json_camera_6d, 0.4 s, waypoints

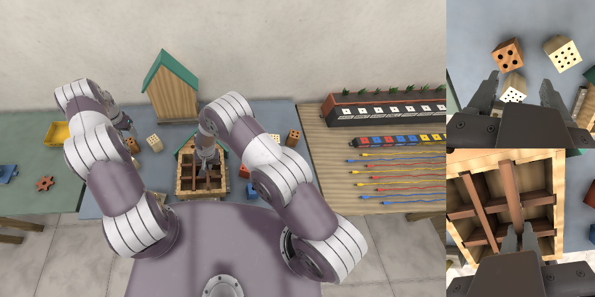R -67 80 895, -2 49 87, 100 -4 5, 11. L -431 -61 920, 0 49 87, 99 10 -6, 65. Base. Camera 1751, 0 -49 -87
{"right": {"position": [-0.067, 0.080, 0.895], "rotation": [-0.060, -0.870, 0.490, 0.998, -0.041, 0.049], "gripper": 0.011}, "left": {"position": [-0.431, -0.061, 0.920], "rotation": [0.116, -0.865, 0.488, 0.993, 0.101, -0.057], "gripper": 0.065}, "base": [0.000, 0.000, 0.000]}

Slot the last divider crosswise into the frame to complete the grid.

{"right": {"position": [-0.068, 0.097, 0.927], "rotation": [-0.066, -0.869, 0.490, 0.998, -0.045, 0.054], "gripper": 0.000}, "left": {"position": [-0.432, -0.060, 0.920], "rotation": [0.116, -0.866, 0.487, 0.993, 0.101, -0.056], "gripper": 0.065}, "base": [0.000, 0.000, 0.000]}
